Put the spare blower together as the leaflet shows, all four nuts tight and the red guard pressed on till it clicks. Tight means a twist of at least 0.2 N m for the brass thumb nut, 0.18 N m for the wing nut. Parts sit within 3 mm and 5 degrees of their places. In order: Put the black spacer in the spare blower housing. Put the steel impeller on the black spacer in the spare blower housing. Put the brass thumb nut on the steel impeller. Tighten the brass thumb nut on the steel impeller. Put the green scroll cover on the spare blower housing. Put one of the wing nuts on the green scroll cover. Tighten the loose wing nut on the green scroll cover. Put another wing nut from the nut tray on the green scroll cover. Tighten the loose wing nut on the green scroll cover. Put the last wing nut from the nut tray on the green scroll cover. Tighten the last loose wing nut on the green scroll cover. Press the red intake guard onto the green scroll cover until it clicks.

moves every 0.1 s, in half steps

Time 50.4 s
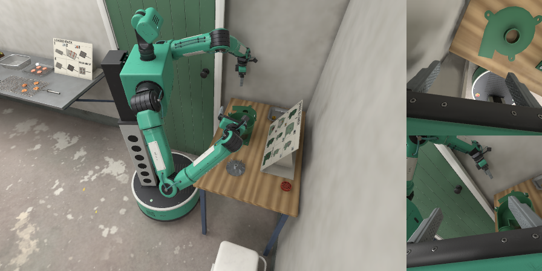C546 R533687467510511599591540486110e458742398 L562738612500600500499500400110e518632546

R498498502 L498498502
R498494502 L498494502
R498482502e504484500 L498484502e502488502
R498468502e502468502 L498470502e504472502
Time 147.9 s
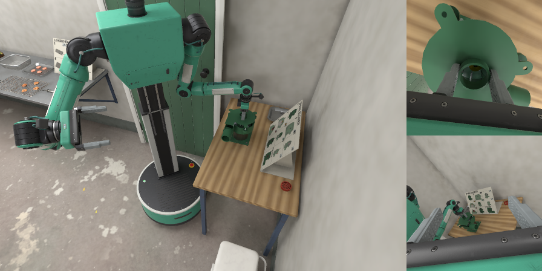C546 R423628383595511530523540411110e330683424 L560747526500600500484500401049e469705545

hold
hold
L500498502
hold
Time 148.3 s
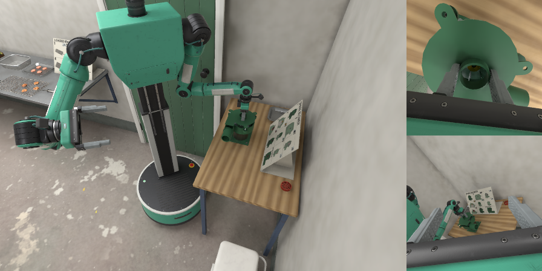C546 R423628384595511530523540411110e330683424 L560747525501600500484500401049e469705545

L500500502
L500504502
L500506502
L500508502
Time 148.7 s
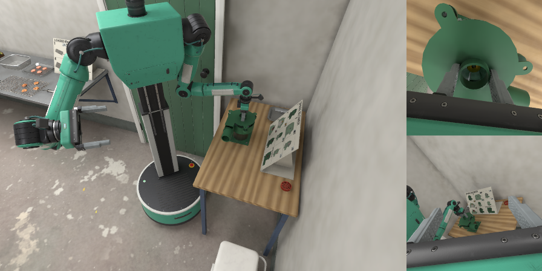C546 R423628383595511530523540411110e330683424 L559748525501600500484500401049e469705545

L500508502
L500508502
L500508502
L500508502
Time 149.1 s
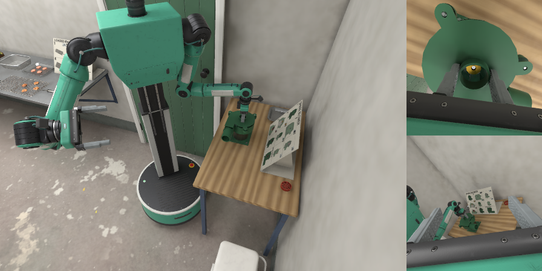C546 R423628383595511530523540411110e330683424 L559751525501600500484500401049e468705545

L500508502
L500508502
L500508502
L501506502
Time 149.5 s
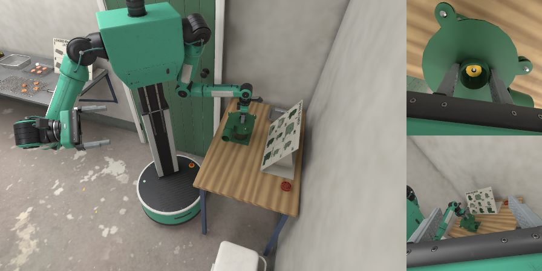C546 R423628383595511530523540411110e330683424 L559753525501600500484500401049e468705545

L501506502
hold
hold
hold
L500502502500500500517
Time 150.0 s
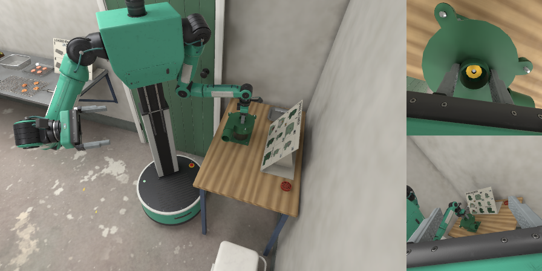C546 R423628383595511530523540411110e330683424 L560753525501600500484501401049e468705545

hold
L500500502
hold
L500494502
